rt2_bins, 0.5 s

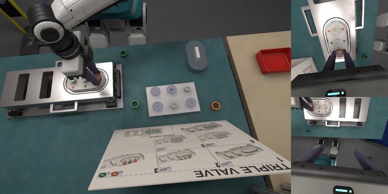R 300 -179 1119, 0 0 -100, 0 -100 0, 128. L 493 26 955, -1 8 -100, -99 -11 0, 31. Base. Camera 751 232 1476, -33 -4 -94, -3 100 -4

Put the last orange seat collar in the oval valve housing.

0 128 128 128 128 128 128 0 128 129 138 128 128 128 161 128 128 128
